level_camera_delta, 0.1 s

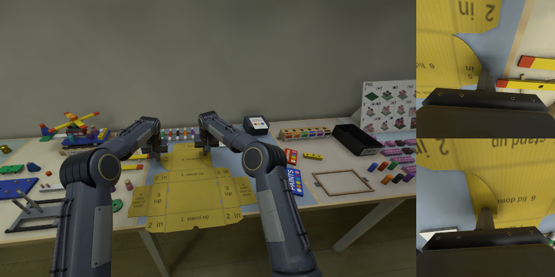R -14 593 640, -7 98 18, -99 -5 -12, 0. L -243 596 602, -6 98 17, -99 -4 -12, 0. Base. Camera 613, 0 62 79, 100 0 0

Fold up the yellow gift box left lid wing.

R499514500499500500500 L508487501500500498500
